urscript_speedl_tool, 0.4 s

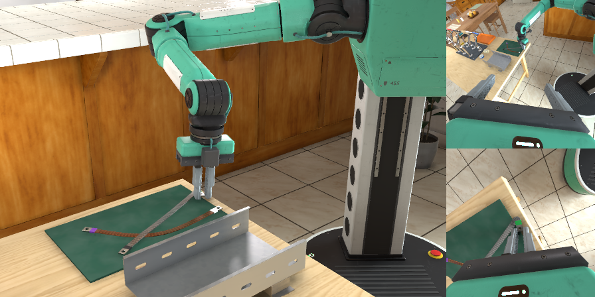R -45 514 983, -7 100 -2, 94 7 33, 12. L 503 124 807, -78 59 19, 46 34 82, 110. Camera 526, 0 39 92, 100 0 0

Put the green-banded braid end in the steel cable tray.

speedl(in_tool([-0.058, 0.006, -0.041, -0.02, 0.00, 0.00]), a=5) # right
rq_move(233) # right
speedl(in_tool([0.000, 0.000, 0.000, 0.00, 0.00, 0.00]), a=5) # left
rq_move(0) # left
